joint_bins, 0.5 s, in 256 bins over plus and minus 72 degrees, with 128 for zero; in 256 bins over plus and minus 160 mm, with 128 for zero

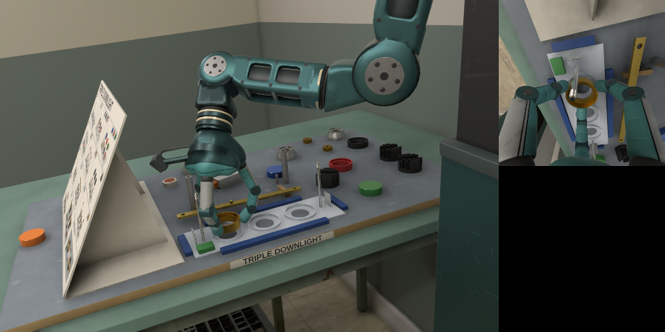R joints -52 6 93 40 -97 95, 228 305 871, 0 -1 -100, 80 -60 1, 47, tips 0 -32 152, 27 16 152, -27 16 152. Torso joints 800. Base. Camera -434 426 1219, 90 -24 -36, -30 -95 -11

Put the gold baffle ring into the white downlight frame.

128 128 124 128 131 125 55 128 128 128 128 128 128 128 128 128 128 128 128 128
